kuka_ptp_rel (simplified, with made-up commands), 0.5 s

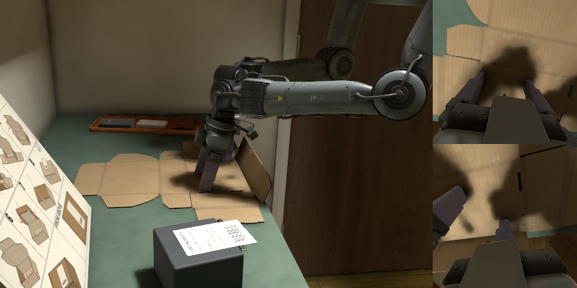R joints 6 -5 -15 85 -31 -90 46, 441 -68 822, 2 5 -100, 1 -100 -5, 0. L joints 17 4 -34 76 -16 -75 50, 517 51 818, 27 0 -96, 0 -100 0, 90. Torso joints 537. Base. Camera 624 1017 1242, -13 -93 -33, -99 13 2

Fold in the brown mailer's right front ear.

R: PTP_REL {A1 -0.13, A2 -0.21, A3 -0.14, A4 -0.02, A5 0.14, A6 -0.48, A7 0.11}
R: GRIP(0.4)
